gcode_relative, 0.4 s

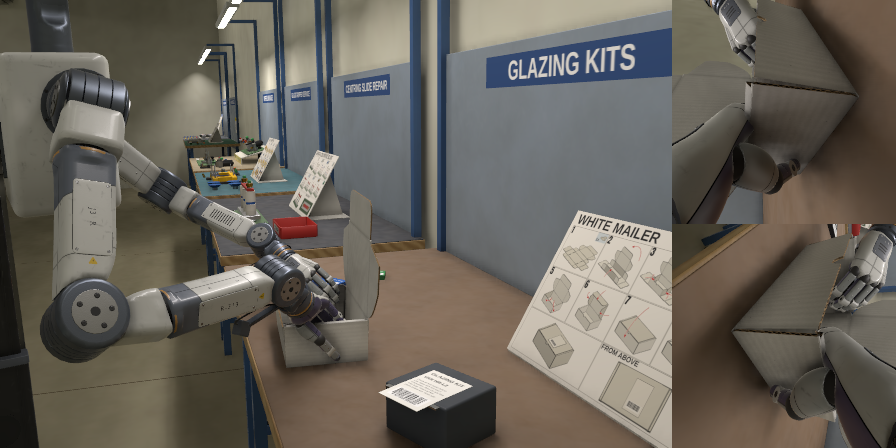R 444 -287 21, 54 -27 -80, 34 94 -8, 5, tips 16 37 123, 21 56 124, 4 57 125, -13 56 122, -27 56 109. L 545 -72 32, 59 -34 -73, 30 94 -19, 7, tips 20 -38 123, 21 -59 123, 4 -62 123, -12 -64 121, -27 -66 109. Base. Camera -101 -1285 480, 48 86 -18, 87 -49 -3

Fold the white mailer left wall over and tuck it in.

T1 G91 G1 X0.0 Y0.0 Z0.0 A0.0 B0.0 C0.0 S0.0
T1 M100 (thumb) -1.3 -0.7 0.0
T2 G91 G1 X-14.8 Y-7.4 Z-15.6 A-4.8 B6.1 C0.7 S0.0
T2 M100 (thumb) -3.0 13.6 9.3
T2 M100 (index) 0.4 -8.3 3.4
T2 M100 (middle) 0.0 -4.6 1.6
T2 M100 (ring) -0.1 -1.7 1.2
